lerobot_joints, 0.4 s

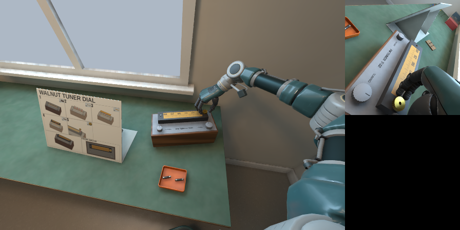R joints 87 64 -95 78 126 -68 -75, 548 -304 955, 1 -1 -100, 19 98 0, 30, tips 15 24 125, 24 69 125, 6 69 125, -10 40 66, -22 39 60. Torso joints 710. Base. Camera 130 -26 1432, 66 -17 -73, -26 -97 0
{"j1.pos": 86.5, "j2.pos": 63.7, "j3.pos": -95.0, "j4.pos": 77.7, "j5.pos": 125.6, "j6.pos": -68.4, "j7.pos": -74.9, "grip.pos": 31, "thumb_x.pos": 14.8, "thumb_y.pos": 24.4, "thumb_z.pos": 124.7, "index_x.pos": 23.6, "index_y.pos": 68.8, "index_z.pos": 125.2, "middle_x.pos": 6.2, "middle_y.pos": 69.4, "middle_z.pos": 124.9, "ring_x.pos": -9.9, "ring_y.pos": 40.0, "ring_z.pos": 65.8, "little_x.pos": -21.5, "little_y.pos": 38.7, "little_z.pos": 60.0, "t1.pos": 710.3, "forward.pos": 0.0, "left.pos": 0.0, "turn_left.pos": 0.0}

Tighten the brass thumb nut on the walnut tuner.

{"j1.pos": 88.2, "j2.pos": 45.7, "j3.pos": -97.8, "j4.pos": 55.2, "j5.pos": 124.5, "j6.pos": -102.3, "j7.pos": -123.0, "grip.pos": 26, "thumb_x.pos": 14.8, "thumb_y.pos": 29.4, "thumb_z.pos": 123.7, "index_x.pos": 23.6, "index_y.pos": 65.8, "index_z.pos": 125.2, "middle_x.pos": 6.3, "middle_y.pos": 66.4, "middle_z.pos": 124.9, "ring_x.pos": -9.9, "ring_y.pos": 40.0, "ring_z.pos": 65.7, "little_x.pos": -21.3, "little_y.pos": 38.7, "little_z.pos": 60.0, "t1.pos": 706.8, "forward.pos": 0.0, "left.pos": 0.0, "turn_left.pos": 0.0}
